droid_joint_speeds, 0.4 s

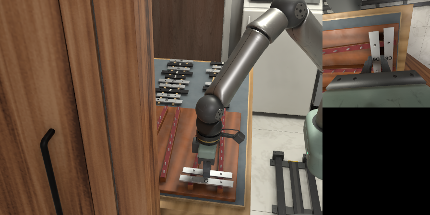R joints -24 38 23 96 -18 50 53, 454 353 917, 0 0 -100, -2 100 0, 24. Torso joints 515. Base. Camera 359 1256 1714, 21 -82 -53, -97 -23 -3

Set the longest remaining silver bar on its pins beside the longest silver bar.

[0.00, 0.00, 0.00, 0.00, 0.00, 0.01, 0.00, 0.65, 0.000, 0.000, 0.000, 0.000]
